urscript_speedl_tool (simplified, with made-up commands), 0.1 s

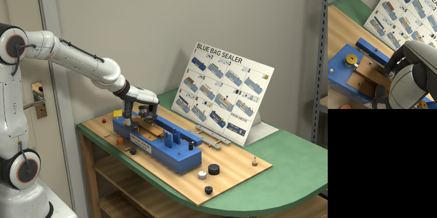R -126 890 1675, 3 100 0, 80 -2 60, 11, tips 24 43 154, 25 86 156, 9 64 89, -14 61 79, -31 60 72. Base. Camera 960, -2 44 90, 100 5 0

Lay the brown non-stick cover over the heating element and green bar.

speedl(in_tool([0.000, 0.000, 0.000, 0.00, 0.00, 0.00]), a=5)
rq_move(255)
set_thumb([-0.009, -0.067, 0.028])
set_index([-0.015, 0.075, 0.040])
set_middle([0.000, 0.000, 0.000])
set_ring([0.000, 0.000, 0.000])
set_little([0.000, 0.000, 0.000])
set_base([0.000, 0.000, 0.00])
